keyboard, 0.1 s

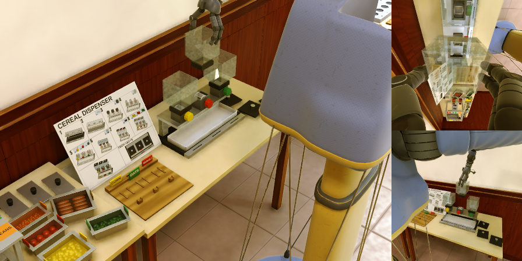R 43 1028 2059, -17 97 -19, 73 0 -68, 105, tips 0 -66 177, 15 62 178, -15 62 178. Base. Camera 1522, 1 60 80, 100 -1 0

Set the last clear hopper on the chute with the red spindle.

> a1 f23 s4 q1 x15
